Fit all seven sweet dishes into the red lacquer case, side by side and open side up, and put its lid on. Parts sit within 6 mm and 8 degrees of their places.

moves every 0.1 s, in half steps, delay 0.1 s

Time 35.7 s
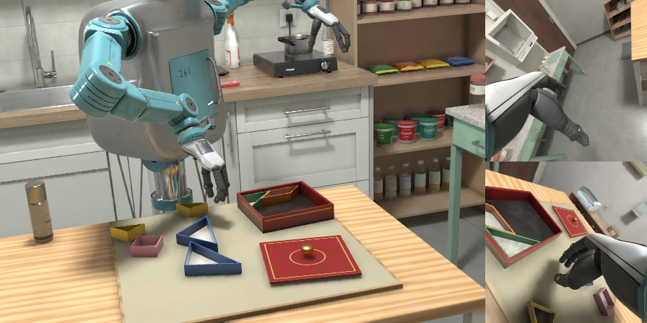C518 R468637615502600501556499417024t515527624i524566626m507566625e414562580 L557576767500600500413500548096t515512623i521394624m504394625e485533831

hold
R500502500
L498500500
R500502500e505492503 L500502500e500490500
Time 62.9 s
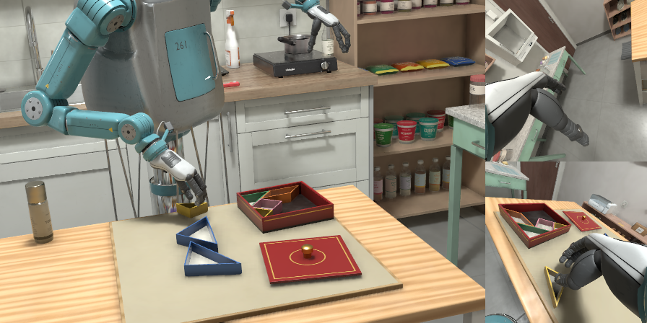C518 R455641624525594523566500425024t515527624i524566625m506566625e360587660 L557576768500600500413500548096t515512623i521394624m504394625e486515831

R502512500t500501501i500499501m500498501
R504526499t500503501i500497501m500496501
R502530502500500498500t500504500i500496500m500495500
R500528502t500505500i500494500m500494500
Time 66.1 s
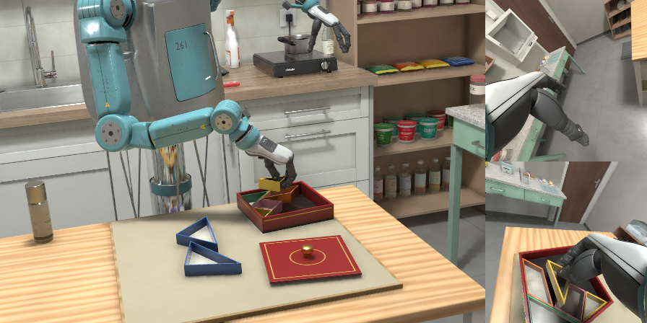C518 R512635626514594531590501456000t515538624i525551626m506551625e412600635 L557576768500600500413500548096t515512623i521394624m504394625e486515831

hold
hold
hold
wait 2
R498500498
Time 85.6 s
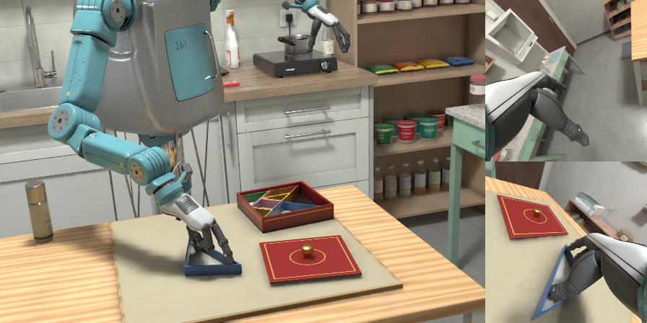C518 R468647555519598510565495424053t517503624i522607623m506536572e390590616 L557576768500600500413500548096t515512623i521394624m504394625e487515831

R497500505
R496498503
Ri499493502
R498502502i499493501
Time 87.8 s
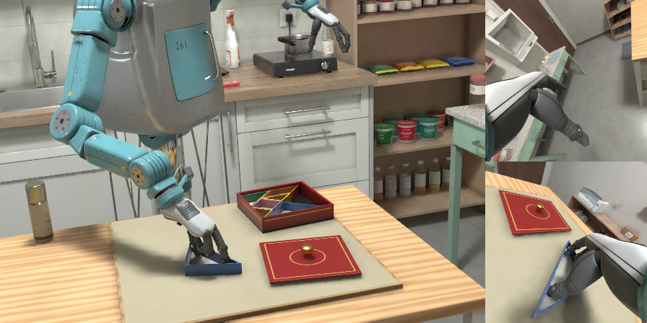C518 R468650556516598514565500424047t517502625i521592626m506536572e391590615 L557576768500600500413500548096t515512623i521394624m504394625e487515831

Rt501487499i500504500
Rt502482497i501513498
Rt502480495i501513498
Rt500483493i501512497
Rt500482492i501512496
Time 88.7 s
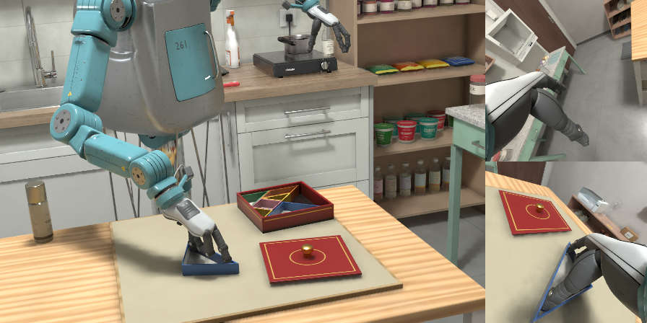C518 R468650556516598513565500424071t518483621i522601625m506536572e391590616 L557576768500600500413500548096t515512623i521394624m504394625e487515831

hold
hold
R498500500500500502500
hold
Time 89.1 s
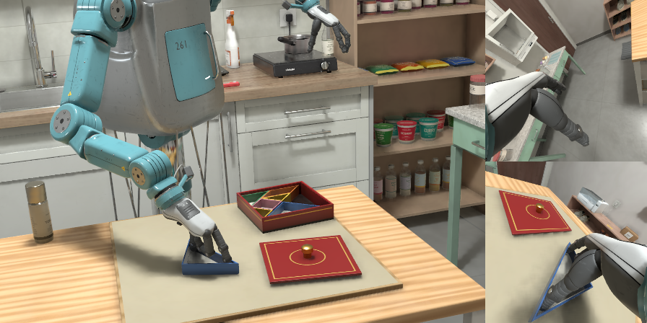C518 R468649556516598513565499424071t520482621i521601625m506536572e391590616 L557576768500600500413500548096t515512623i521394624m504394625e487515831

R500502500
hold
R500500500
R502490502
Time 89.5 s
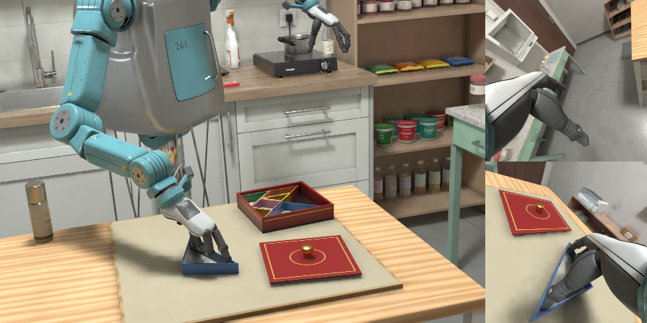C518 R468649556516598513565500424071t520482621i521601625m506536572e391590615 L557576768500600500413500548096t515512623i521394624m504394625e487515831

R505478507
R520464523500504500500
R537456542500506500500
R555458564500510500500
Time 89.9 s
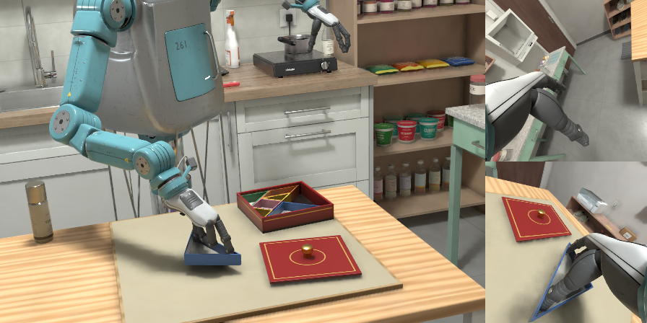C518 R470644560516598513564500423071t520482621i521601625m506536572e390590616 L557576767500600500413500548096t515512623i521394624m504394625e487515831

R568466578500512500500
R573472585500514500500
R573478587500514500500
R573484587500514500500
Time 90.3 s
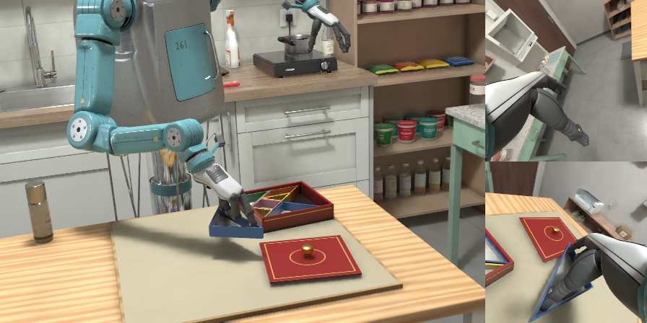C518 R485637576517598511556500417071t520482621i521601625m506536572e398596625 L557576768500600500413500548096t515512623i521394624m504394625e487515831

R575486587500512500500
R575490587500512500500e556510533
R576494589500514500500e548500508
R575496587500514500500e550494496
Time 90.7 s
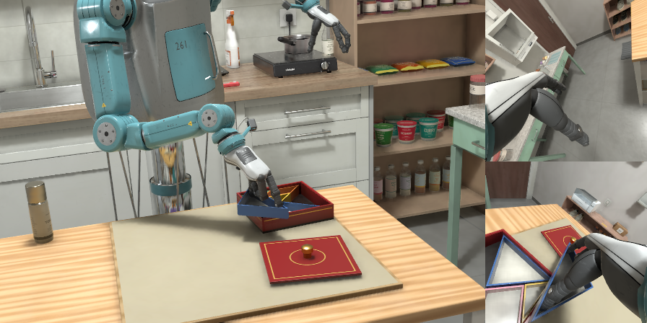C518 R501635595518598510548500412071t520482621i521601625m506536572e410600636 L557576768500600500413500548096t515512623i521394624m504394625e487515831

R575498587500512500500e558490492
R574500589500512500500e564486495
R573504587502514500500e571482498
R565506576502512500500e569480501
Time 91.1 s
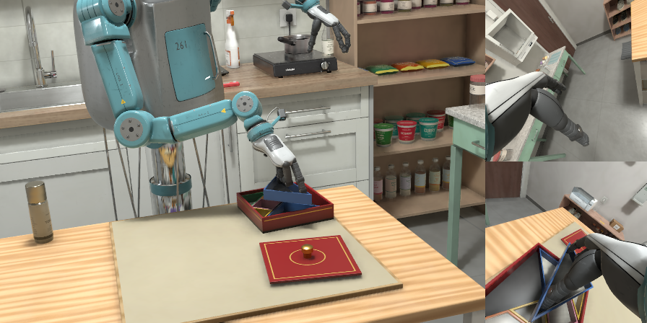C518 R517634614519598507539499408071t520482621i521601625m506536572e423598635 L557576768500600500413500548096t515512623i521394624m504394625e486515831

R553508562500510500500e561482512
R536510543500506498500e540488520
R520510525500504498500e523494518
R510506511
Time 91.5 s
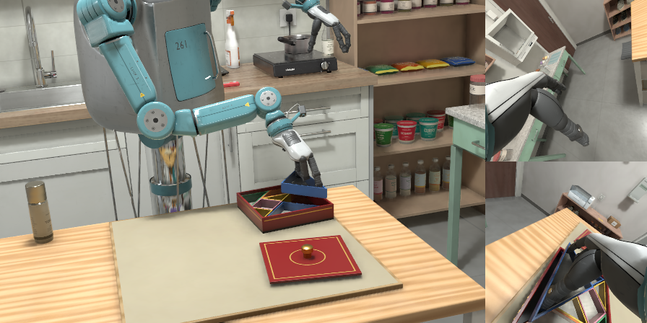C518 R527636625520598506533499406071t520482621i521601625m506536572e435595637 L557576768500600500413500548096t515512623i521394624m504394625e487515831

hold
R500500500
hold
hold
R498502500502500498500
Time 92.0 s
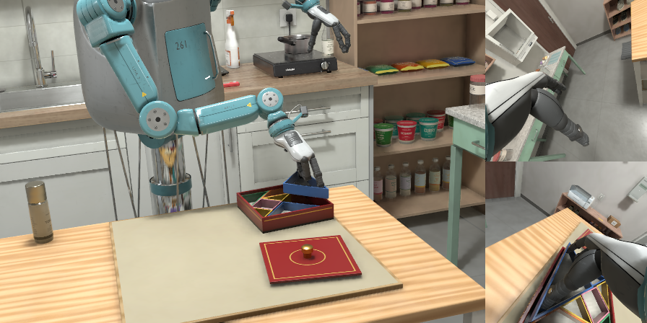C518 R527637626520598506532499405071t520482621i521601625m506536572e436594638 L557576768500600500413500548096t515512623i521394624m504394625e487515831

R498504500501502496500
R498504500501502494500
R500504500501500492500
R500508500501500494500
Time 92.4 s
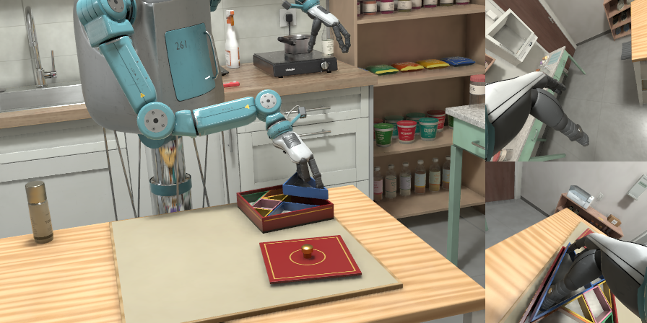C518 R527638626524597506531499405071t520482621i521601625m506536572e435595639 L557576768500600500413500548096t515512623i521394624m504394625e487515831

R500512500
R500512500
R500512500
R500512500
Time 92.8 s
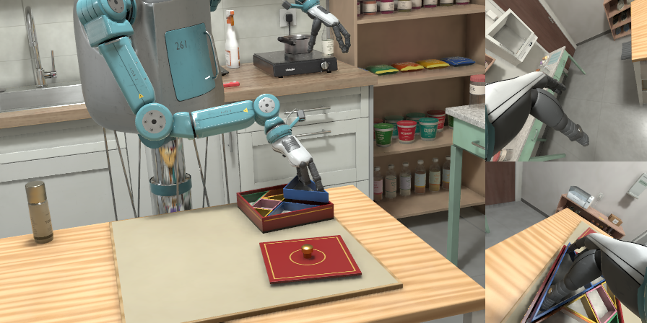C518 R527640626526596507531498405071t520482621i521601625m506536572e434596639 L557576768500600500413500548096t515512623i521394624m504394625e487515831

R500512500
R500510500
R500510500
R500512500
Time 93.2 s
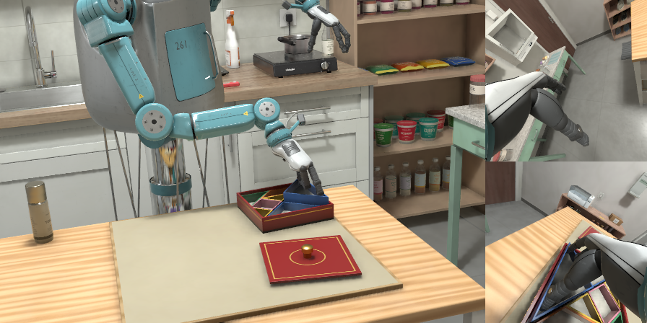C518 R527642626526596507531498405071t520482621i521601625m506536572e434596639 L557576768500600500413500548096t515512623i521394624m504394625e487515831

R500512500
R500510500
R498510500
R498512500
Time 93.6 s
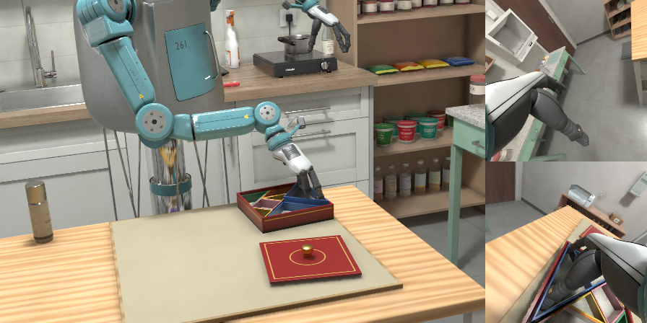C518 R527645626526596507531498405071t520482621i521601625m506536572e434596640 L557576768500600500413500548096t515512623i521394624m504394625e487515831

R500512500
R502510500
R500510500
R500510500
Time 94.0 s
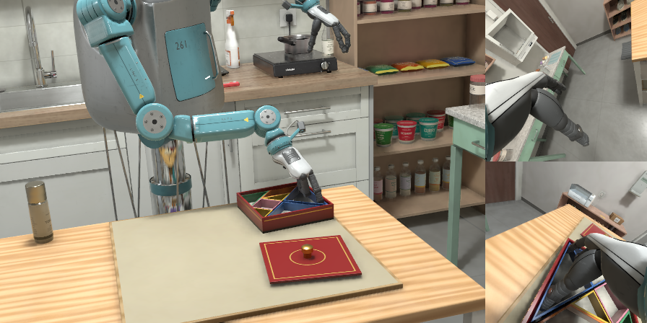C518 R527647626526596507531498405071t520482621i521601625m506536572e434596640 L557576768500600500413500548096t515512623i521394624m504394625e487515831

hold
Rt497491496i501512496
Rt496490495i502516494
Rt495489495i503517494
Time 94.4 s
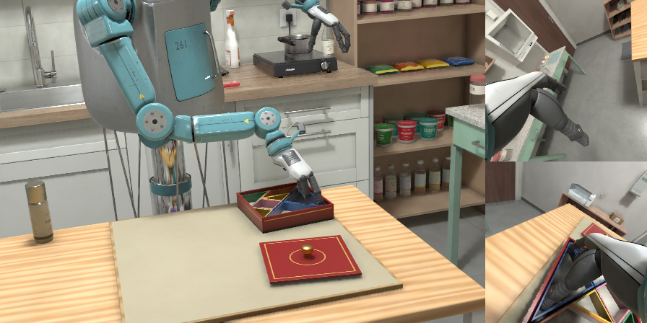C518 R527648626525596507531498405071t519483621i521601625m506536572e434596640 L557576768500600500413500548096t515512623i521394624m504394625e487515831

R498498500t497510503i494490501m500508502
R498494498t498515503
R498490498t499514502i494490501
R500486498t500513501i498495500
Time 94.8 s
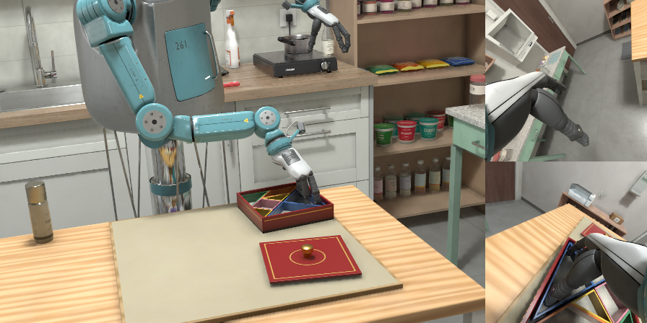C518 R527648626525596507531498405061t515493624i516594625m506543574e434596640 L557576768500600500413500548096t515512623i521394624m504394625e487515831

R500480500t500509503i500489501m500500499
R500468500t500494499i500499500m501500500
R500462500t500496498i500501500m500500501
R500462500t500501498i500503499m500500501e504496485
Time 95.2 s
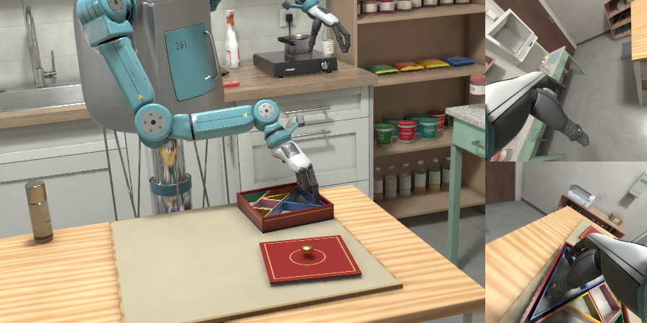C518 R527642626526596507531498405052t515499626i515588626m506543574e433596640 L557576768500600500413500548096t515512623i521394624m504394625e487515831

R500472500t500510502i501486500m500500498e505494479
R500486500t500497499i500501500m500500499
Rt500499499m500500501
Rt500495498m500500501
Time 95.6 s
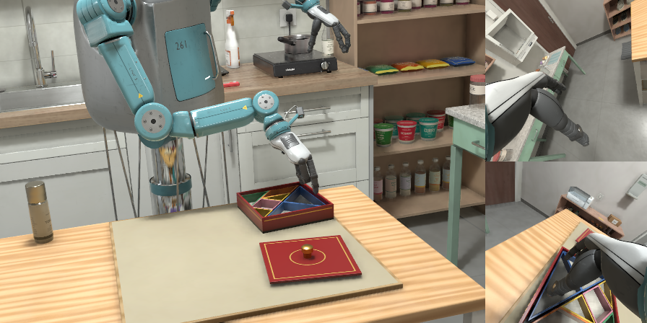C518 R527637626526596507531498405048t515501626i515585626m506543573e433595637 L557576768500600500413500548096t515512623i521394624m504394625e487515831

Rt500500499
Rt500503500
Rt500503500i501501500m500500501
Rt500498500i503505500m499501513
Rt500492499i505507500m498513534
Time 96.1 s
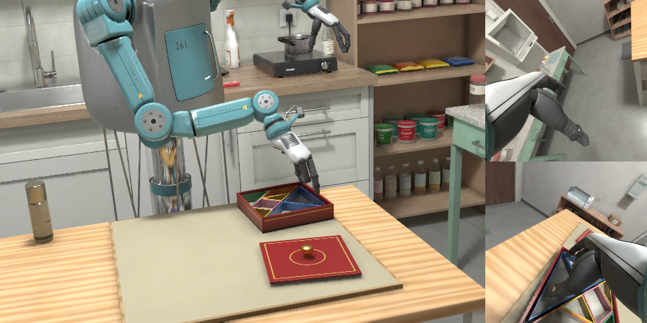C518 R527637626526596507531498405050t515502625i515591626m506543575e434595637 L557576768500600500413500548096t515512623i521394624m504394625e487515831

Rt500490500i506513499m499542547
Rt501491499i506510499m501554536
Rt500493499m502545517
Ri502502500
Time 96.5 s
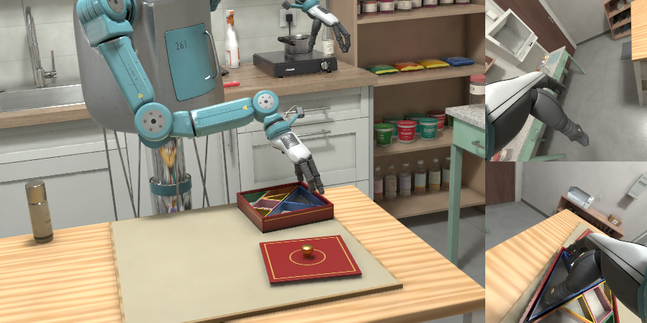C518 R527637626526596507531498405090t515491624i523605625m505587625e434595637 L557576768500600500413500548096t515512623i521394624m504394625e487515831

Rm501513500
hold
R499500494t500509501i500495500m500494499
R499500484500498502500t500511501i500489500m500489499
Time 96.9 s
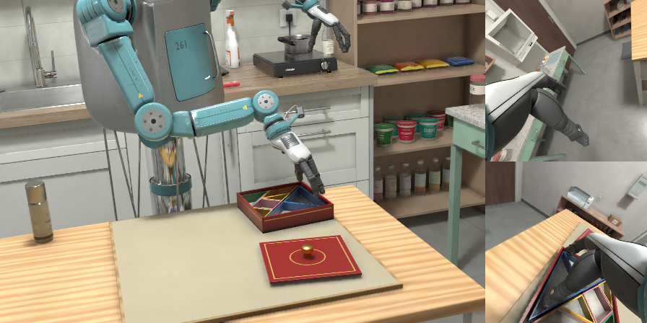C518 R527637626526596507531498405096t515488623i523604625m507605626e434595637 L557576768500600500413500548096t515512623i521394624m504394625e487515831

R498500464499496504500t500513501i500490500m500489500
R494500440497494507500t500512500i500493499m500489500
R490500416497490509500t500512500i501493499m500488500
R489500398498488511500t500512500i500489500m500488500
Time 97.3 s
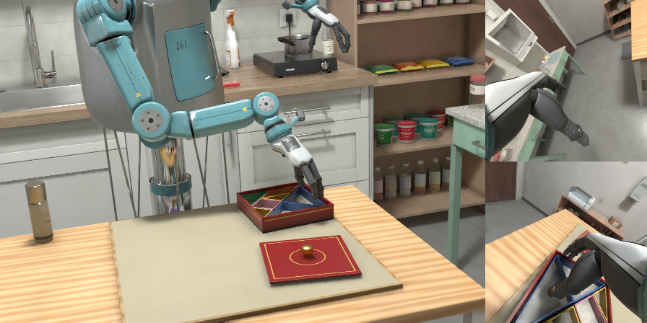C518 R526637617522597507535498406072t515504624i523592626m507590625e433594633 L557576768500600500413500548096t515512623i521394624m504394625e487515831

R489500388496486511500t500512500i500489500m500488500
R489500386496486511500t500510500i500488500m500495500e500468437
R489500386496486511500t500503500i500495500m500495500e502466439
R489500384494488511500t500502500i500495500m500497500e507464446
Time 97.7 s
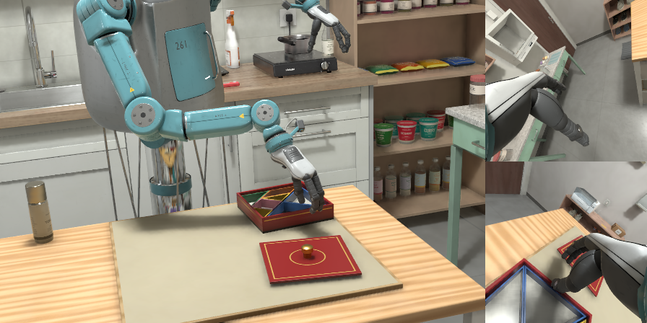C518 R523638593513599506544499410045t515517624i524578625m507578625e432589620 L557576768500600500413500548096t515512623i521394624m504394625e486515831

R487502387494488511500t500501500i500498500
R487502389494486511500t501513498i500493499m500494498
R489502396493488509500t500501500i500499500m500499500
R491502408495490509500t500499500
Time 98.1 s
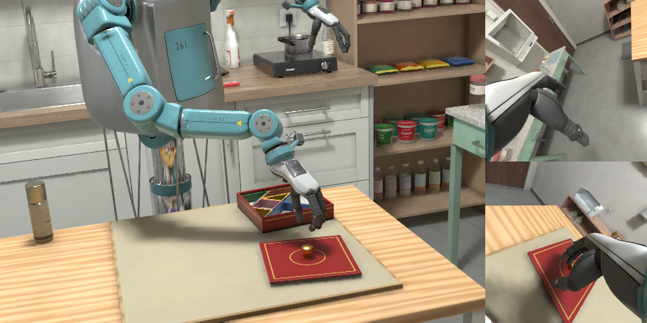C518 R520638569504600502553500415034t516523624i524573625m506573624e435581610 L557576768500600500413500548096t515512623i521394624m504394625e486515831

R492504430497492507500
R497504456496494503500
R498504478
R499500492
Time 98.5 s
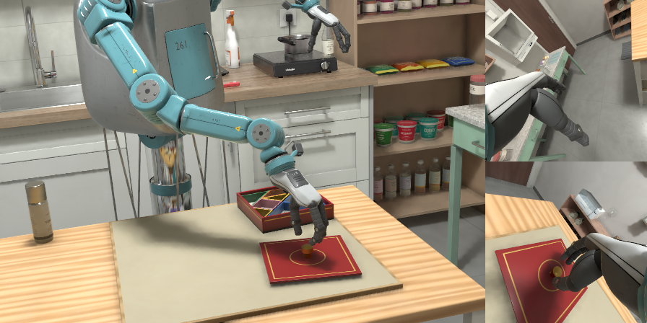C518 R519639556500600500557500418039t515520624i524574625m507574625e440574606 L557576768500600500413500548096t515512623i521394624m504394625e486515831

hold
R500500500500500502500
hold
hold
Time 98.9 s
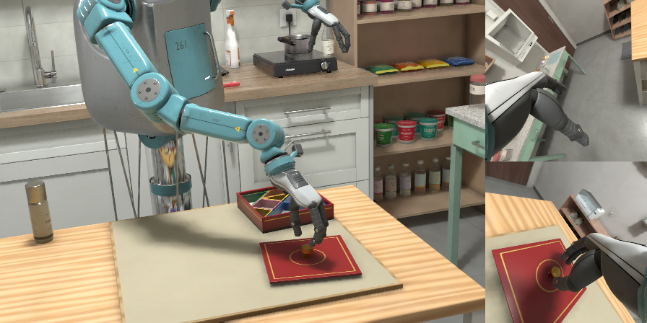C518 R519639555500600500557500418040t515520624i524574625m507574625e441574606 L557576768500600500413500548096t515512623i521394624m504394625e486515831

hold
R498514500t500505500i500495500m500495500
R498526500498500498500
R500530500i500495500m500495500
